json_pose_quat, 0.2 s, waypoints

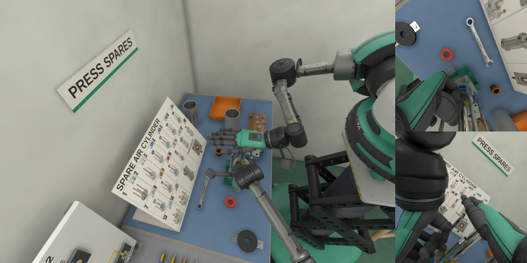R 460 66 152, 45 2 -89, 90 0 45, 30, tips 55 104 74, 27 143 97, 4 153 101, -18 144 98, -40 123 85. L 438 76 98, 13 -90 -41, 6 -41 91, 0, tips 21 -44 80, 17 -47 124, 6 -44 75, -10 -40 66, -22 -39 60. Base. Camera 425 465 729, 25 -63 -74, -96 -26 -10
{"right": {"position": [0.460, 0.066, 0.152], "rotation": [0.155, 0.687, 0.689, 0.169], "gripper": 0.030, "thumb": [0.055, 0.104, 0.074], "index": [0.027, 0.143, 0.097], "middle": [0.004, 0.153, 0.101], "ring": [-0.018, 0.144, 0.098], "little": [-0.040, 0.123, 0.085]}, "left": {"position": [0.438, 0.076, 0.098], "rotation": [0.540, 0.839, 0.061, 0.037], "gripper": 0.000, "thumb": [0.021, -0.044, 0.080], "index": [0.017, -0.047, 0.124], "middle": [0.006, -0.044, 0.075], "ring": [-0.010, -0.040, 0.066], "little": [-0.022, -0.039, 0.060]}, "base": [0.000, 0.000, 0.000]}

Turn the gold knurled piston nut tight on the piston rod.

{"right": {"position": [0.460, 0.065, 0.143], "rotation": [0.162, 0.687, 0.687, 0.174], "gripper": 0.029, "index": [0.026, 0.143, 0.097], "middle": [0.004, 0.153, 0.102], "ring": [-0.018, 0.145, 0.098]}, "left": {"position": [0.437, 0.081, 0.098], "rotation": [0.541, 0.840, 0.039, 0.023], "thumb": [0.022, -0.046, 0.081], "index": [0.016, -0.050, 0.125], "middle": [0.006, -0.043, 0.075], "little": [-0.022, -0.038, 0.060]}}
